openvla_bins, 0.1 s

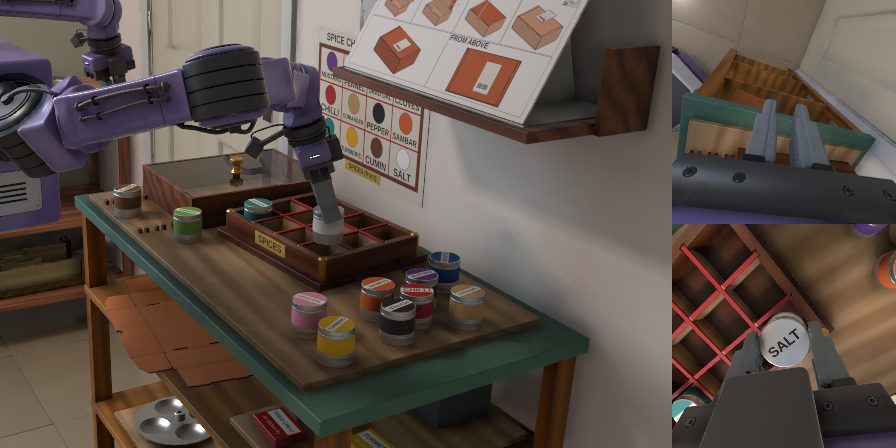R -12 -26 1504, 26 89 38, 16 35 -92, 49. L -470 -257 1972, 7 86 50, 73 -39 56, 18. Base. Camera 1466, 5 -94 -35

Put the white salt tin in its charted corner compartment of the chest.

127 132 129 128 128 128 107 128 128 128 128 128 128 49 128 128 128
